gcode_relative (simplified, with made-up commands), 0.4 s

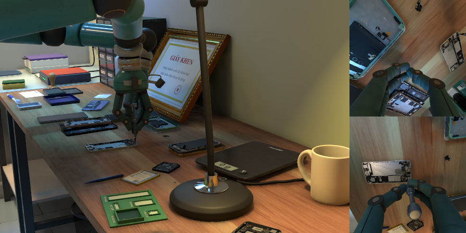R 511 -107 61, 1 0 -100, 100 -9 1, 3, tips 0 -9 145, 12 9 146, -12 13 145. L 563 42 38, -28 -12 -95, -70 -65 29, 0, tips 0 6 145, 12 -4 146, -12 -3 146. Base. Camera 71 -1256 391, 43 87 -25, 89 -45 -2

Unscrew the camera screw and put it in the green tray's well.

T1 G91 G1 X-1.1 Y-0.5 Z-0.1 A-0.1 B0.1 C17.1 S0.0
